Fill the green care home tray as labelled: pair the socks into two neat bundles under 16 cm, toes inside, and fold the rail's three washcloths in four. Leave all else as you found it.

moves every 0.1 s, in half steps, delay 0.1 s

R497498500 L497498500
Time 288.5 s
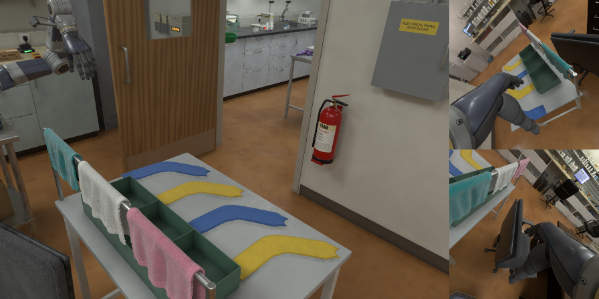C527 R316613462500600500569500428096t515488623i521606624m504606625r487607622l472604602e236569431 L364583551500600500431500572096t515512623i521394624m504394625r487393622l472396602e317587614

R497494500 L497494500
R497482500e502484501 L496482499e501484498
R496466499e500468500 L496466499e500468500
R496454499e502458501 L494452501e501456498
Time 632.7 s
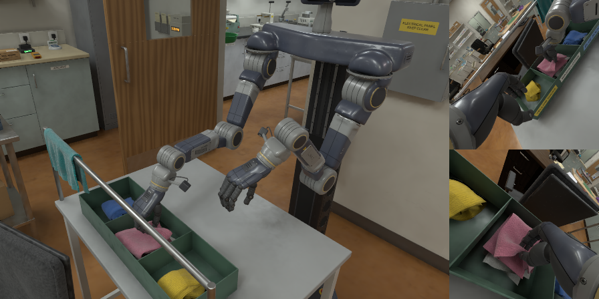C527 R445680456507600506428509431004t512539624i520558624m504558626r487553622l473554609e504633536 L510637438491600497594509532043t515482624i521424625m504424625r488424622l473422609e578643484

hold
R500498503
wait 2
R500502500
R498506499
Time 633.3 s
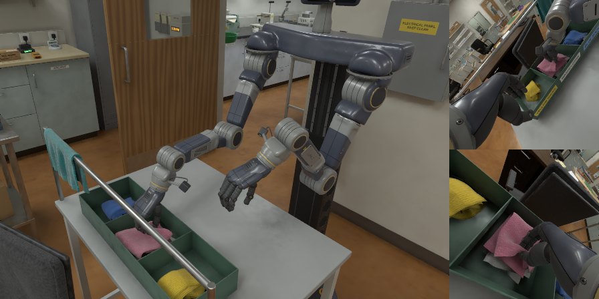C527 R445681456508599507428510431004t512539624i520558624m504558626r487553622l473554609e504633536 L510637438491600497594509532043t515482624i521424625m504424625r488424622l473422609e578643484

R497508498
R497508498
hold
hold
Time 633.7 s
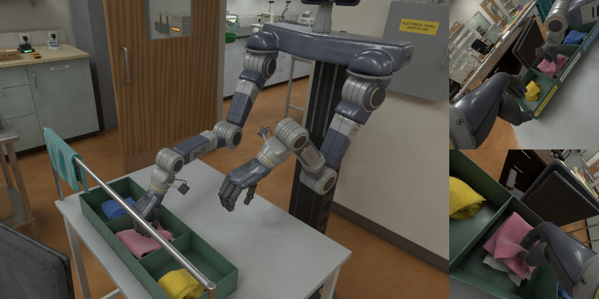C527 R444682455508599507428510431004t512539624i520558624m504558626r487553622l473554609e503632535 L510637438491600497594509532043t515482624i521424625m504424625r488424622l473422609e578643484

hold
R503498502t505519492i500492497m501494497r500501500l500502500
R503496502t504505497i500500499m500501499r500508501l499507501
R503494502t503490500i500509501m500510500r500515500l499515500
R503494502t503485500i500512501m500512500r501512499l500512500
R503494502t502484501i500511501m500511500r500510500
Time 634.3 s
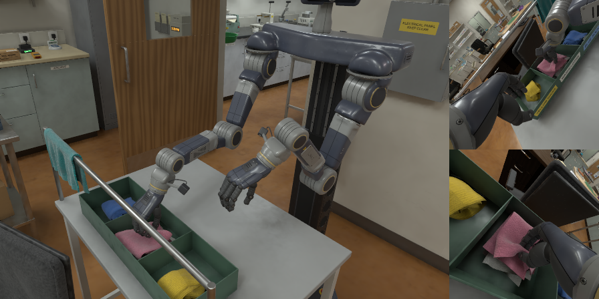C527 R445682456508599507428510431015t514534624i521564625m504564625r487563622l472564610e503632536 L510637438491600497594509532043t515482624i521424625m504424625r488424622l473422609e578643484

R503494502t501491500i500505500m500505500r500506500l501506500
R502494504t500498500i500501500m500501500
R502494504m500499500
R503494502
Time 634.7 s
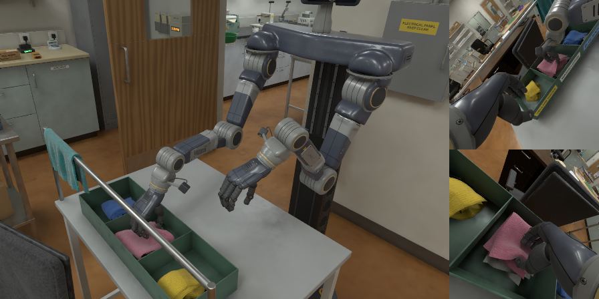C527 R445681456508599507428510431034t515522624i521571625m504571625r487571621l473572610e503632536 L510637438491600497594509532043t515482624i521424625m504424625r488424622l473422609e578643484

R503494502
R503494502
R502494504
hold
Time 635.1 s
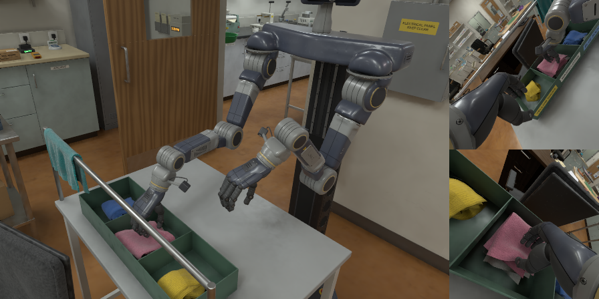C527 R445680456508599507428510431033t515523624i521571625m504571625r487571621l473572610e504632536 L510637438491600497594509532043t515482624i521424625m504424625r488424622l473422609e578643484

hold
R502498501
hold
R502496501t500496500i500504500m500504500r500504500l499505500
R502490501t500495500i500505500m500505500r500505500l499506500
R503480502
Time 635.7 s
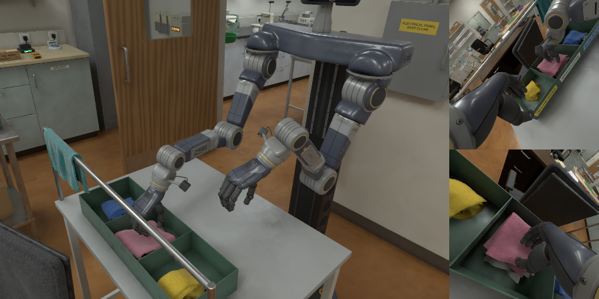C527 R445680456508599507428510431034t515522624i521572625m504571625r487572621l473574610e504633536 L510637438491600497594509532043t515482624i521424625m504424625r488424622l473422609e578643484

R505462504498500503500m500502500
R506446505
R507434508496500505500
R508426509495500506500
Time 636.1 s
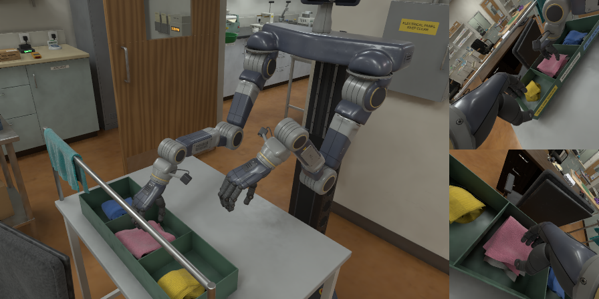C527 R446672457506600506428508431042t515518624i521576625m504576625r487576621l472578610e504633536 L510637438491600497594509532043t515482624i521424625m504424625r488424622l473422609e578643484

R512426511495500506500
R513426512494500505500
R515426514492500507500
R516426515492500507500
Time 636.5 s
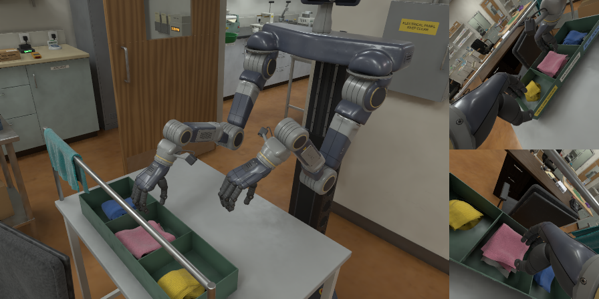C527 R448656459501600501428502431042t515518624i521576625m504576625r487576621l472578610e505634537 L510637438491600497594509532043t515482624i521424625m504424625r488424622l473422609e578643484

R518428516494500505500
R520430517492500504500
R526430519489498504500
R530432520490498503500
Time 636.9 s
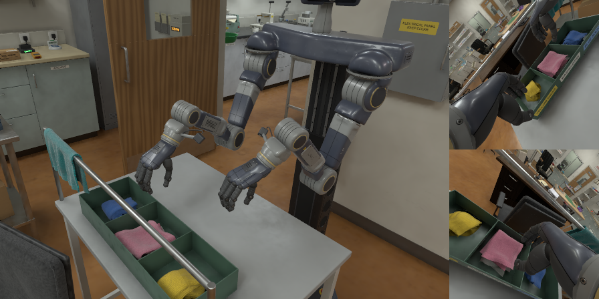C527 R451641461497600495428494431042t515518624i521576625m504576625r487576621l472578610e505634537 L510637438491600497594509532043t515482624i521424625m504424625r488424622l473422609e578643484

R531440518492500504500
R528448516493500502500
R520464513494500501500
R514478508
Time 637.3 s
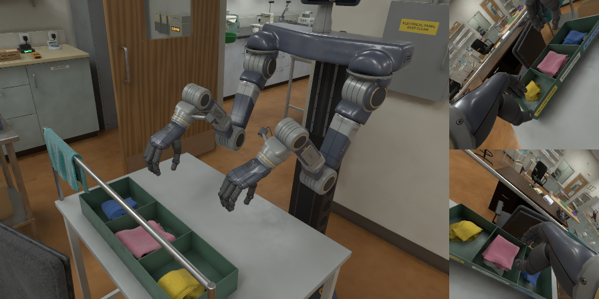C527 R457628465494599488428488431042t515518624i521576625m504576625r487576621l472578610e506634537 L510637439491600497594509532043t515482624i521424625m504424625r488424622l473422609e578643484

R508490503
hold
hold
hold
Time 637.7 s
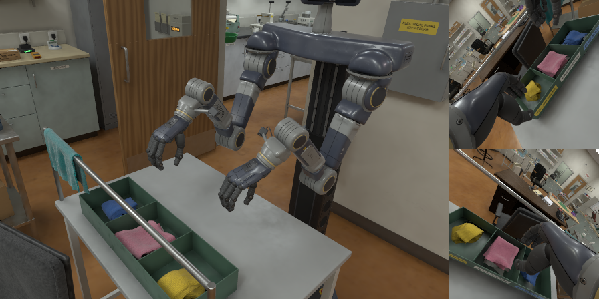C527 R459625466494599487428487431042t515518624i521576625m504576625r487576621l472578610e506634537 L510637438491600497594509532043t515482624i521424625m504424625r488424622l473422609e578643484

R500500503499500502500 B500499500
B500493500
B500482500
R498498506 B500468500
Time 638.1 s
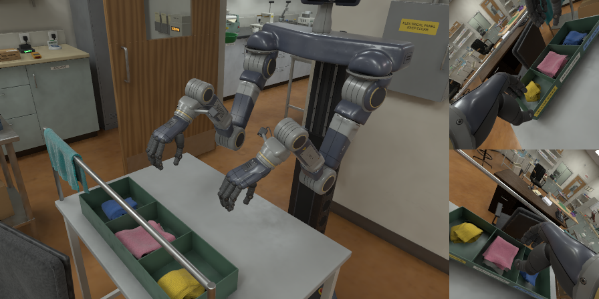C527 R458625466493599487429486431042t515518624i521576625m504576625r487576621l472578610e506634538 L509637439491600497594509532043t515482624i521424625m504424625r488424622l473422609e577643485

B500457500
B500448500
B500442500
B500440501
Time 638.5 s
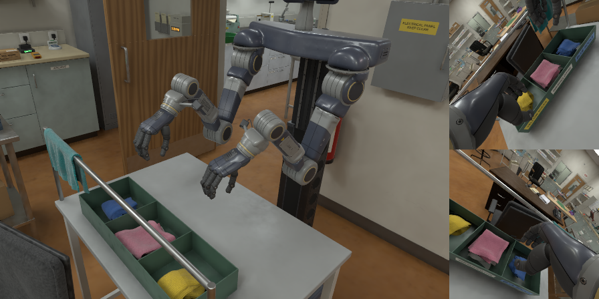C527 R443625482493599487428486432042t515518624i521576625m504576625r487576621l472578610e493635551 L495637454491600497594509532043t515482624i521424625m504424625r488424622l473422609e565643497

B500441501
B500446500
B500453500
B500462500
